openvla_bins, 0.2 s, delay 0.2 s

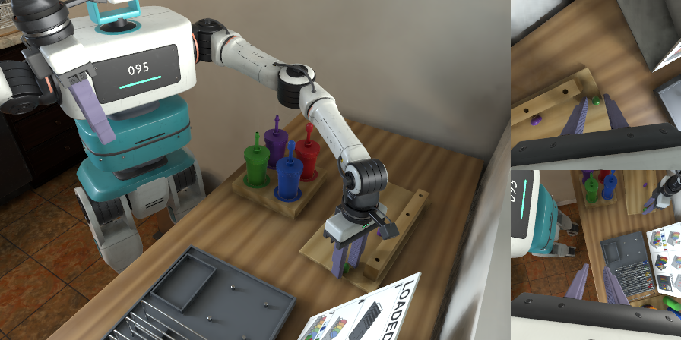R -260 -69 650, 14 71 69, 59 50 -63, 36. L 202 216 865, 0 79 62, -83 35 -44, 40. Base. Camera 1578, 1 -79 -62

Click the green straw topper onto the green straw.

128 128 128 128 128 128 72 128 128 128 128 128 128 0 128 128 128
